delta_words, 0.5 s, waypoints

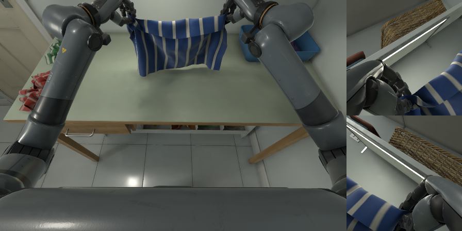R 175 291 556, -28 74 61, -31 -67 67, 0, tips 13 42 122, 24 50 125, 6 57 123, -13 50 121. L -148 299 555, 33 75 58, -37 66 -65, 0, tips 17 -41 122, 25 -59 124, 6 -56 127, -13 -51 121. Base. Head 0 60. Camera 1370, 0 87 50, 100 0 0

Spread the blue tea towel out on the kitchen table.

R away 21 tipaway 0t507525488i499484492m500496498r500501501 L up 1 away 21 tipaway 0 open 1t503478490i499512495m500513493r500499500 B478500501 E499500
